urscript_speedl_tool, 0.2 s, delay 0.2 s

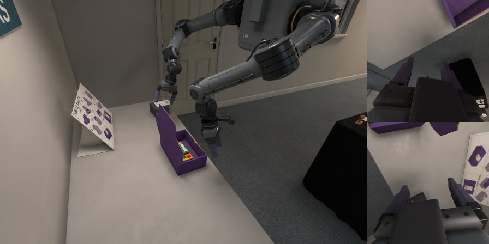R -110 550 1066, -31 94 -14, -86 -34 -38, 94. L 158 575 660, 29 95 -12, 37 0 93, 67. Base. Camera 760, 1 55 84, 100 -2 0

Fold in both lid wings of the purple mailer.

speedl(in_tool([0.000, 0.000, 0.000, 0.00, 0.00, 0.00]), a=5) # right
rq_move(1) # right
speedl(in_tool([0.092, -0.004, -0.036, 0.02, 0.17, 0.40]), a=5) # left
rq_move(120) # left
set_base([0.000, 0.000, 0.00])
